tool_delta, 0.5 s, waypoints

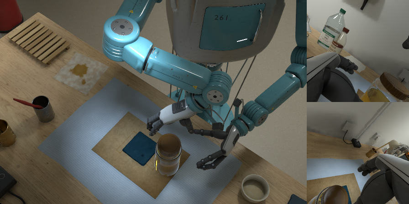R 70 913 492, 0 100 -1, -100 0 -2, 96, tips 15 -13 123, 22 105 124, 4 106 125. L 167 1036 498, -96 28 -2, -2 0 100, 96, tips 15 13 123, 21 -105 124, 4 -106 126. Camera 1182, 2 84 55, 100 -2 0

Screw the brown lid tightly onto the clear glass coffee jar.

done
